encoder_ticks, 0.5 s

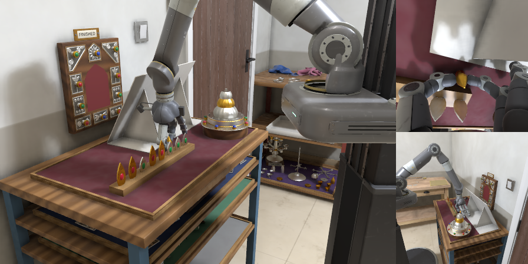R joints 18 47 -12 108 -5 27 67, 505 -282 27, -3 -14 -99, -21 -97 15, 19, tips 0 -23 157, 30 107 170, 0 19 159, -30 107 170. Torso joints 863. Base. Camera 380 871 486, 2 -94 -34, -100 -2 0
2255,2583,1911,3276,1990,2358,2814,19,0,-23,157,30,107,170,0,19,159,-30,107,170,863,0,0,2048

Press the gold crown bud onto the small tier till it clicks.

2276,2503,1911,3315,1956,2405,2813,4,0,-13,152,30,99,175,0,2,151,-30,98,176,862,0,0,2048
